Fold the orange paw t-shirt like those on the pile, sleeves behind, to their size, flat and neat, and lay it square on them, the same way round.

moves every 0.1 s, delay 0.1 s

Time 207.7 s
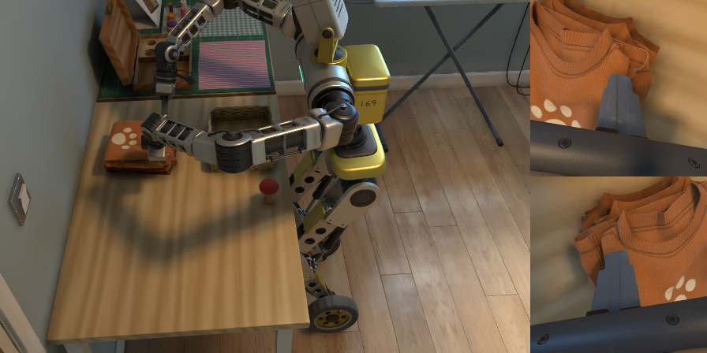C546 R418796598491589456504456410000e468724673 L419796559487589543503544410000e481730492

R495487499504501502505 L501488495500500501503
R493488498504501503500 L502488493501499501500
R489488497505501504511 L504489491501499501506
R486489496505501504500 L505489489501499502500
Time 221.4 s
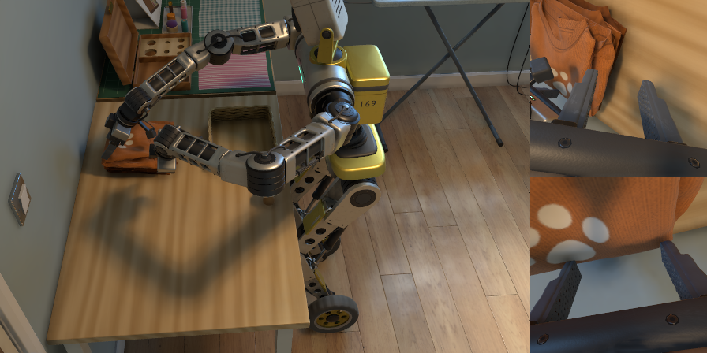C546 R377797568443582498503500400080e462738614 L427782538477583551503553415041e499726471

R507484503500500494500
R508488506500500492500
R509490508501500491500
R510491511501500491496
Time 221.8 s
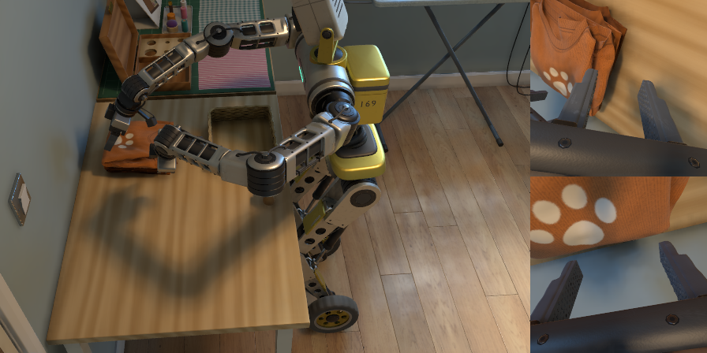C546 R380791570452587498504500400077e462733617 L427782538477583551503553415041e499726471

R510493514500500491500
R510495516501500491500
R510497516501500491500
R510498516500500492497
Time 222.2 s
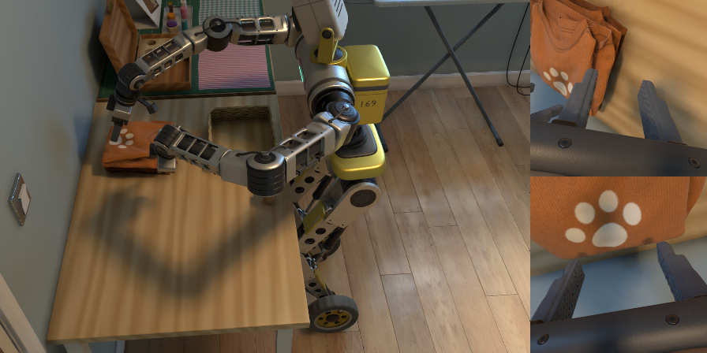C546 R385788576464593500504501400073e461730621 L427782538477583551503553415041e499726471

R508499515500500493500
R506499513500500495500
R504500507501500497500
hold
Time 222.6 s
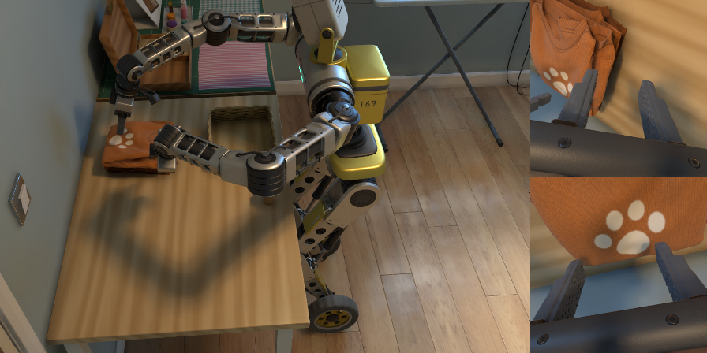C546 R388787582472596500504501400070e460728626 L427782538477583551503553415041e499726471

hold
hold
R500502498499500500503
R499504496499501501505
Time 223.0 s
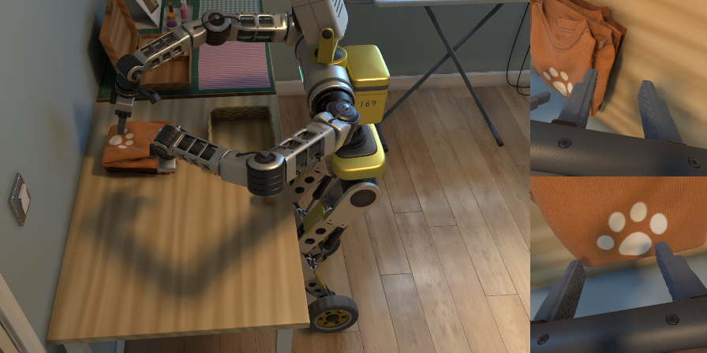C546 R388787582473596500504501400070e460728626 L427782538477583551503553415041e499726471

R499507494
R499509493500500502504
R499510494
R499511496499500502500
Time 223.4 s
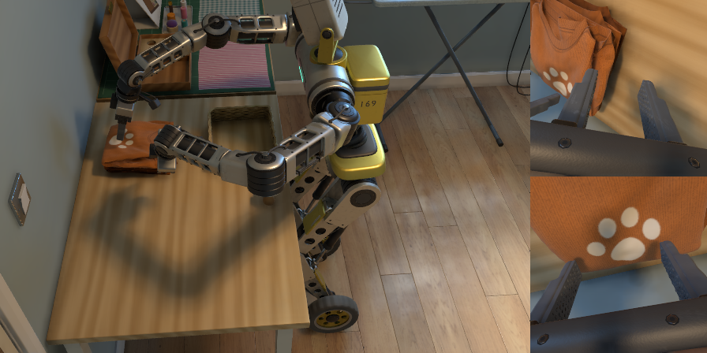C546 R388791580471596500503501400079e460730625 L427782538477583551503553415041e499726471

R498513497
R498514499
R499514499
R500514500
